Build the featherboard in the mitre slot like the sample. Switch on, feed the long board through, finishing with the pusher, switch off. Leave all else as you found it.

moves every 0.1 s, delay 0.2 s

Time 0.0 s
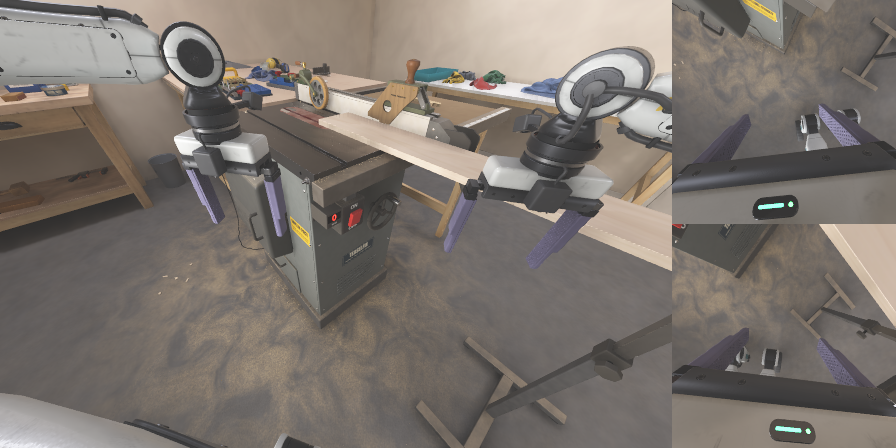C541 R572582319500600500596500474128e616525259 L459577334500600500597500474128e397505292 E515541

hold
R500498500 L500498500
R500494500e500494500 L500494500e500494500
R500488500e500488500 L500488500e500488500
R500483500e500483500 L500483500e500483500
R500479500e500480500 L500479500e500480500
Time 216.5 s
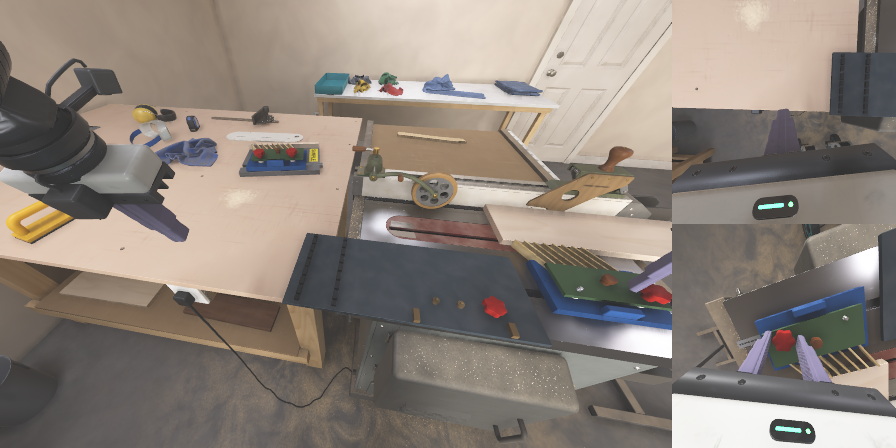C544 R659606307500600500413500550047e640543234 L438573315500595531600499500000e374534262 E500544

hold
R500500500500504500460
R500500500500511500460
R500500500500530500460
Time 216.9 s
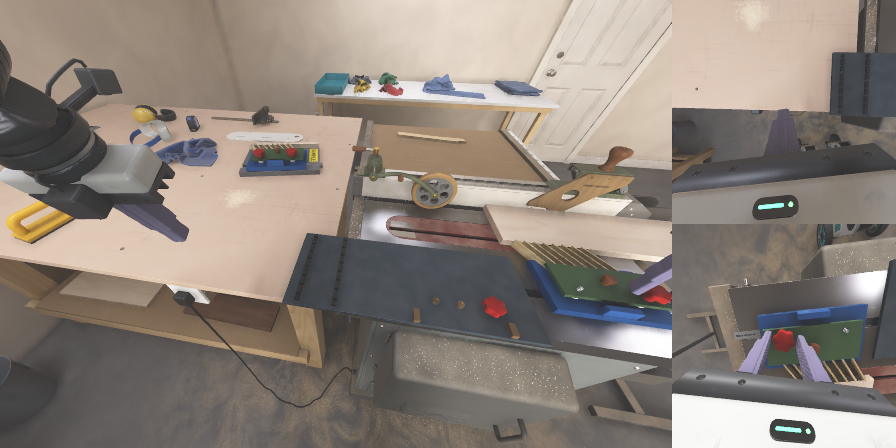C544 R659606307500600500408500540047e640543234 L438573315500595531600499500000e374534262 E500544

R500500500500549500500
R500500500500557500500
R500500500500558500490
R500500500500559500490
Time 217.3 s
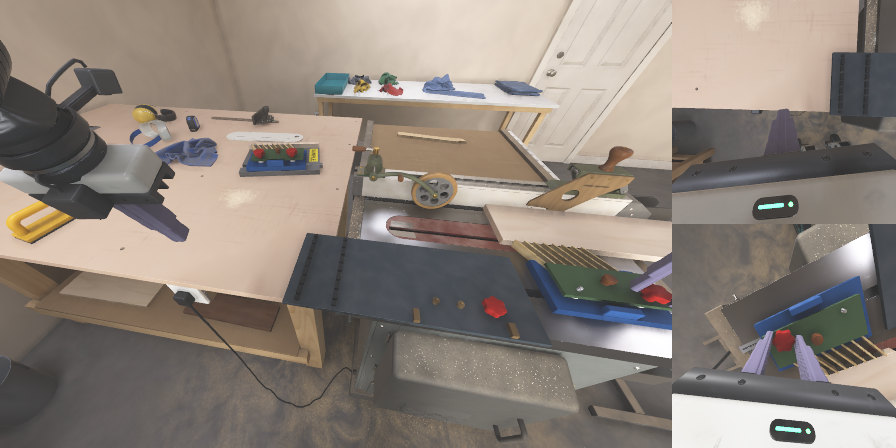C544 R659606307500600500434500575038e640543234 L438573315500595531600499500000e374534262 E500544

R500500500500559500490
R500500500500558500500
R500500500499558501500
R500500500499559501500
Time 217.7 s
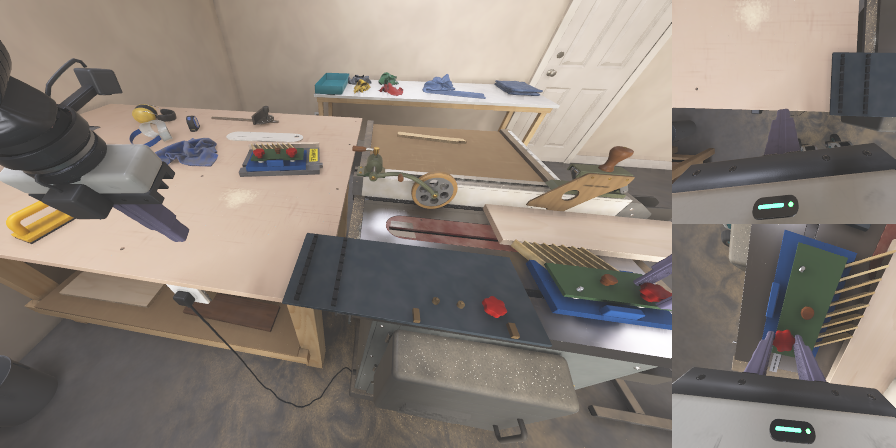C544 R659606307500600501516499599037e640543234 L438573315500595531600499500000e374534262 E500544

R500500500500559500500
R500500500500559500500
R500500500500559501500
R500500500500559501500
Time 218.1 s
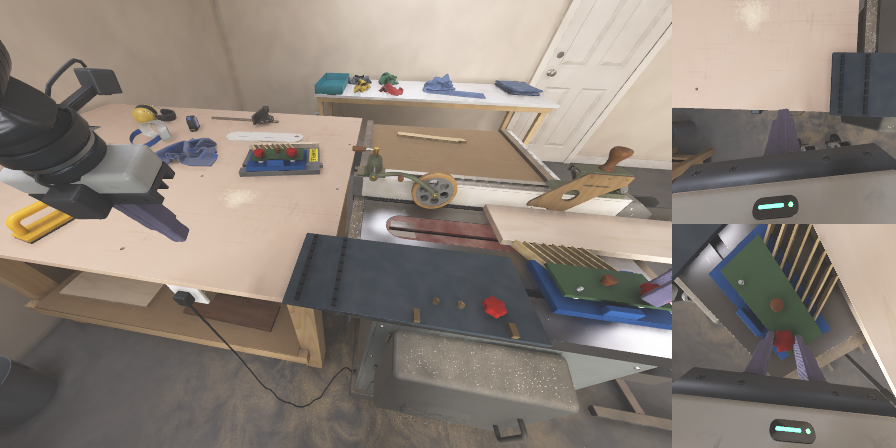C544 R659606307500600500580500559037e640543234 L438573315500595531600499500000e374534262 E500544

R499500500500558501500
R499500500500558501500
R499500500500559501500
R499499500500559501500
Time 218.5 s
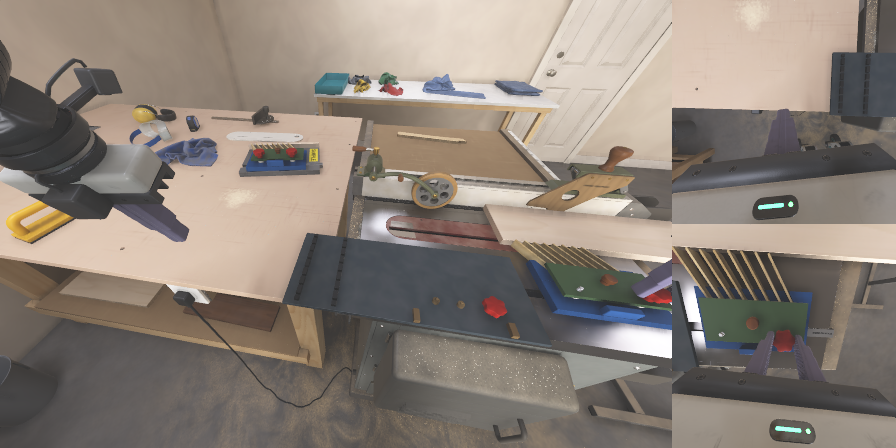C544 R659606307500600500597500475037e640544234 L438573315500595531600499500000e374534262 E500544

R499499500500558501500
R499499500500558501500
R499499500500559501500
R499499500500559501500
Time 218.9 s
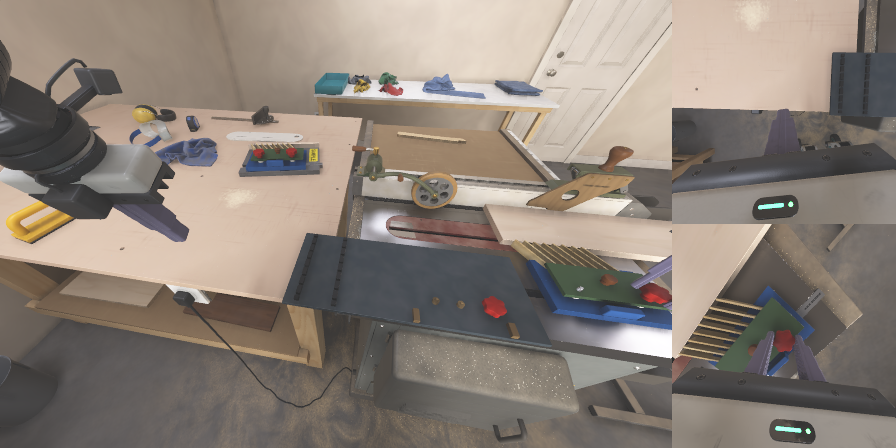C544 R659606307500600500542500409037e640544234 L438573315500595531600499500000e374534262 E500544

R499499500500559500500
R499499500500559500500
R499499500501558501500
R499499500501558500500
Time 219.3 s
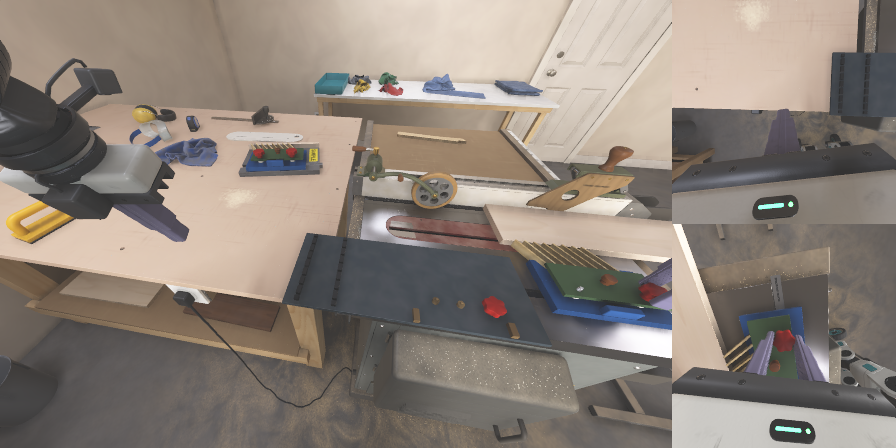C544 R659606307500600500446500416037e640544234 L438573315500595531600499500000e374534262 E500544

R500499501500555500500
R500499501500534501500
R500499500500512500500
hold
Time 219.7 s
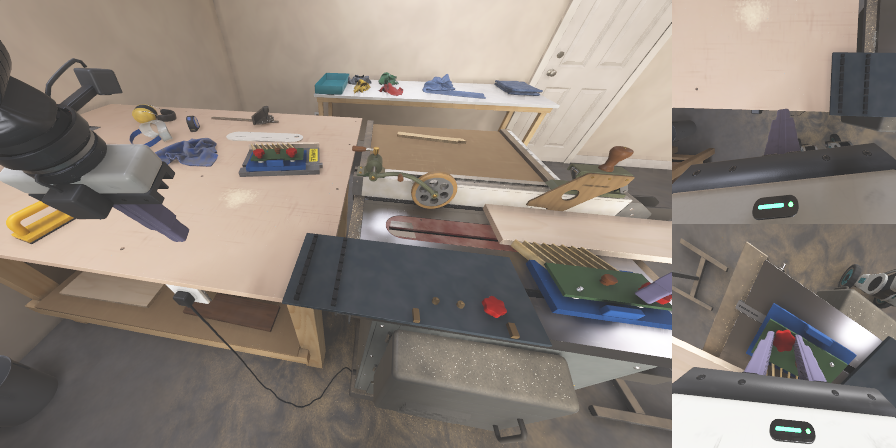C544 R659606307500600500401500486037e640544234 L438573315500595531600499500000e374534262 E500544

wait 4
R500498500
hold
hold
R500498500500496500510
R500498500500489500500
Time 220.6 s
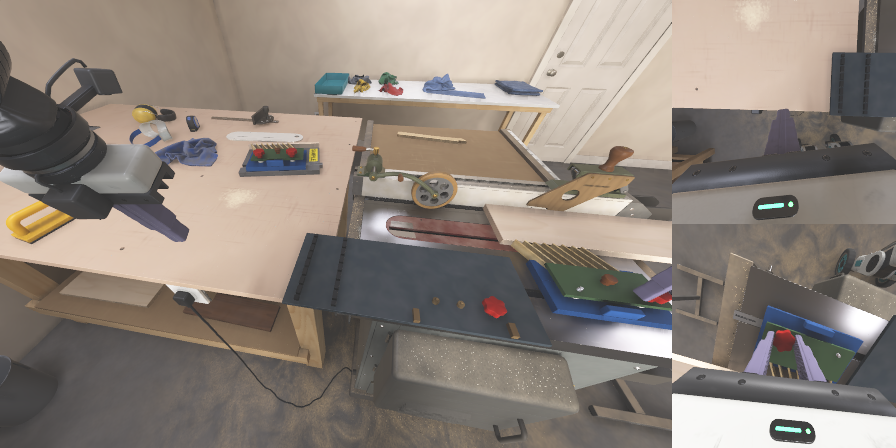C544 R659606307500600500400500496037e640544234 L438573315500595531600499500000e374534262 E500544

R500498500501470500500
R499498500501452500500
R499499500500444500500
R500501500500442500500
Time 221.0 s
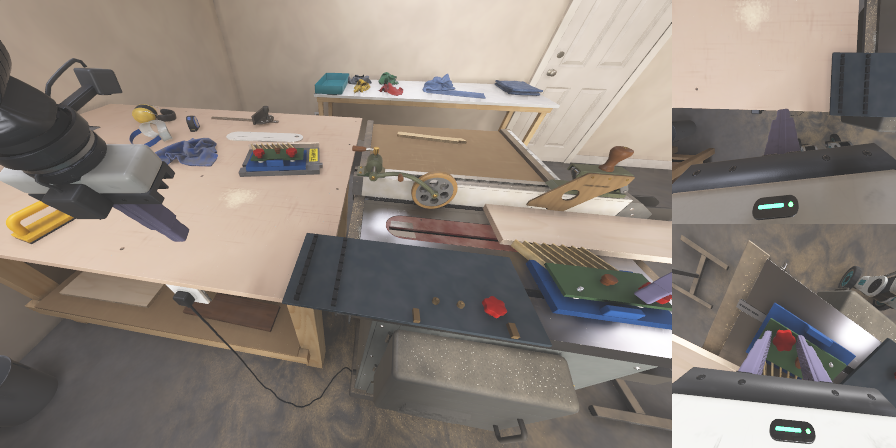C544 R659606307500600501407500464047e640544234 L438573315500595531600499500000e374534262 E500544

R500501500500441500500
R500500499500441500500
R500501500500441500500
R500501500500442500500
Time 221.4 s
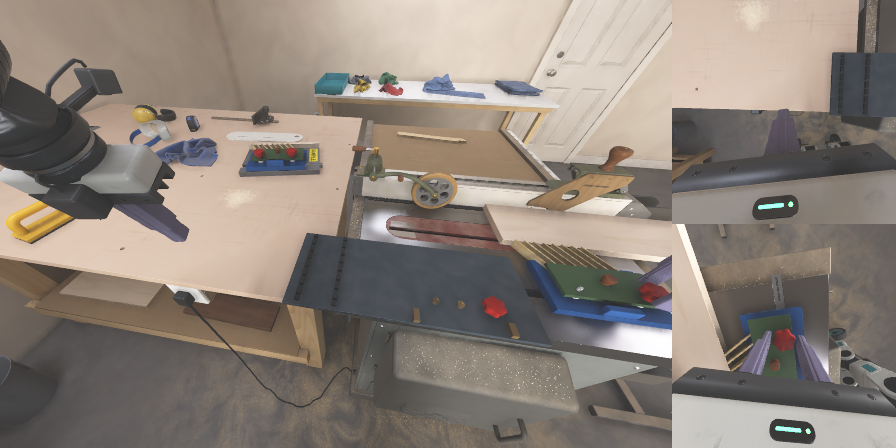C544 R659606307499600500468500405047e640544234 L438573315500595531600499500000e374534262 E500544

R500500500500442500500
R500500499500441499500
R500500500500441499500
R500500500500442500500
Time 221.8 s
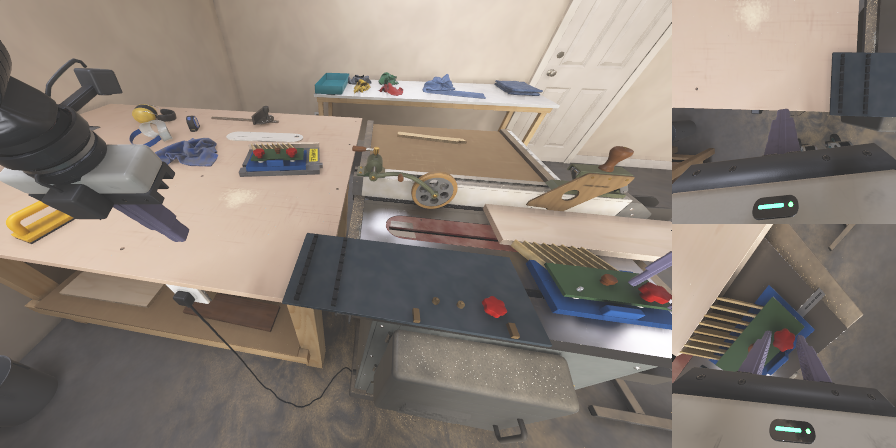C544 R659606307499600500553501415047e640544234 L438573315500595531600499500000e374534262 E500544

R500500500500442500500
R500500500500442500500
R500499500500441500500
R500500500501441500500
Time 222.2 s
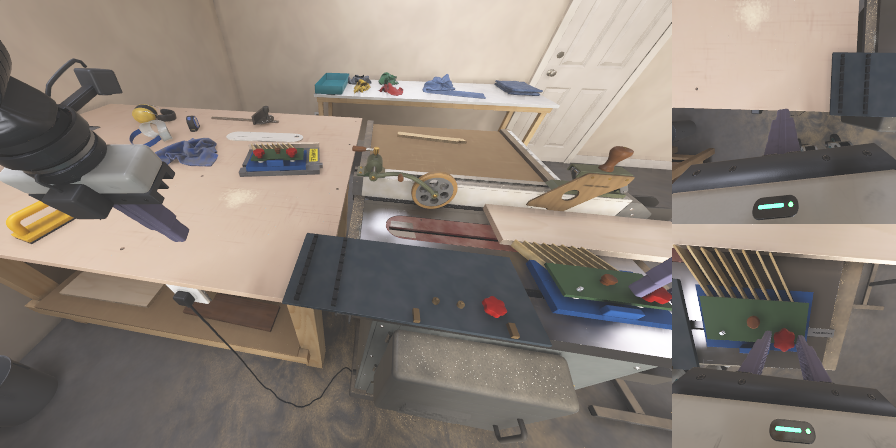C544 R659606307500600500599500487047e640544234 L438573315500595531600499500000e374534262 E500544

R500500500501442500500
R500500500500442500500
R500500500500442499500
R500500500500441499500
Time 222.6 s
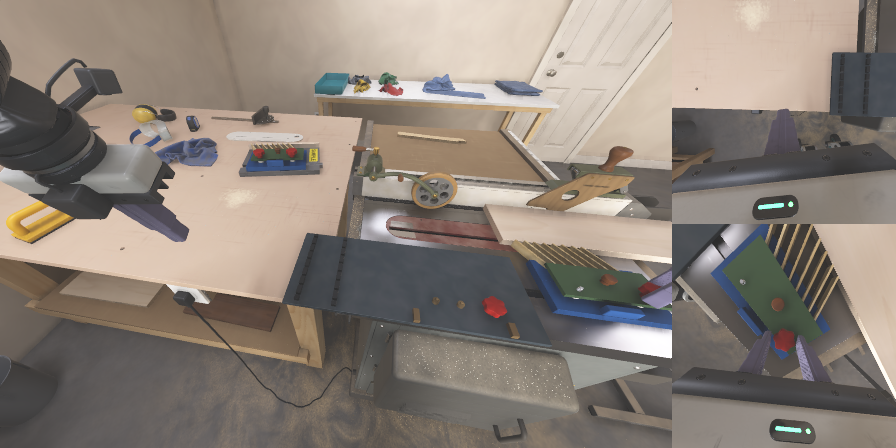C544 R659606307499600500573500569047e640544234 L438573315500595531600499500000e374534262 E500544

R500500500500441500500
R500500500500442500500
R500500500501442500500
R500500500501442500500
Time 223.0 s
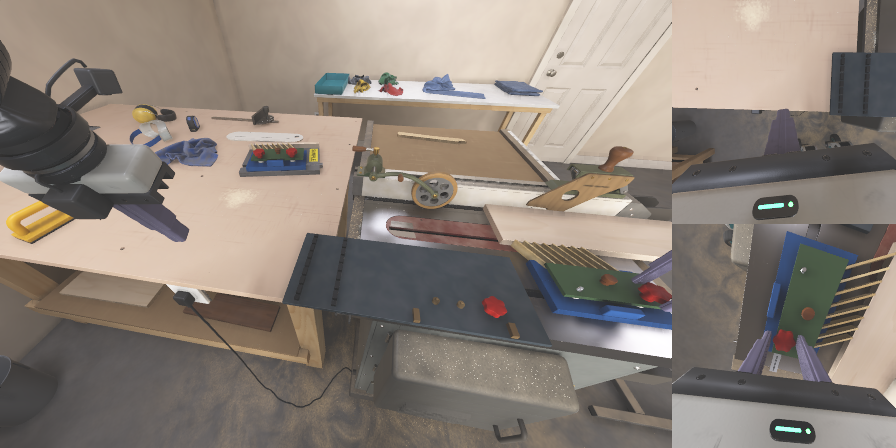C544 R659606307500600500504500600047e640545234 L438573315500595531600499500000e374534262 E500544

R500500500500442500500
R500500500500445500500
R500500500500466500500
R501500500500488500500
